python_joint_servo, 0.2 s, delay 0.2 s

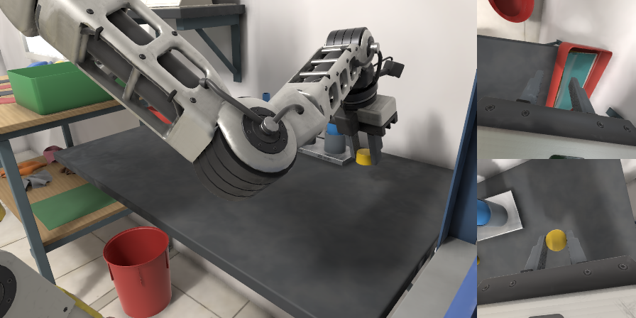R joints 5 46 12 92 38 -84 17, 435 -524 63, 34 -16 -93, -42 -91 1, 32. L joints 100 29 -125 94 -110 42 -30, 549 111 105, 44 -15 -88, 83 -29 47, 45. Torso joints 403. Base. Camera -212 -583 335, 82 41 -41, 43 -90 -4
right.servo_j([0.089, 0.809, 0.210, 1.600, 0.672, -1.467, 0.295])
right.gripper.move(0.032)
left.servo_j([1.744, 0.503, -2.175, 1.646, -1.928, 0.729, -0.526])
left.gripper.move(0.045)
torso.move(0.403)
base.move(0.000, 0.000, 0.000)

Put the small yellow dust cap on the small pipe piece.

right.servo_j([0.147, 0.871, 0.237, 1.668, 0.727, -1.605, 0.320])
right.gripper.move(0.024)
